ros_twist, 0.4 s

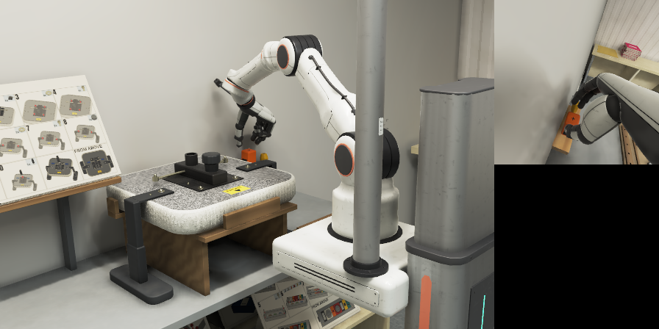R 833 -337 265, 37 -1 -93, -2 -100 1, 54, tips 21 29 177, 34 104 178, 9 104 178, -14 58 94, -30 55 85. Base. Camera -692 1026 748, 72 -64 -27, -67 -74 -3

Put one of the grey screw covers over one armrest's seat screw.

twist: {linear: {x: 0.001, y: 0.000, z: 0.005}, angular: {x: 0.00, y: 0.00, z: 0.00}}
gripper: {position: 0.057}
thumb: {thumb_x: 0.000, thumb_y: -0.013, thumb_z: 0.002}
index: {index_x: -0.002, index_y: 0.019, index_z: 0.005}
middle: {middle_x: -0.001, middle_y: -0.020, middle_z: -0.011}
ring: {ring_x: 0.000, ring_y: 0.000, ring_z: 0.000}
little: {little_x: 0.000, little_y: 0.000, little_z: 0.000}
cmd_vel: {linear: {x: 0.000, y: 0.000}, angular: {z: 0.000}}
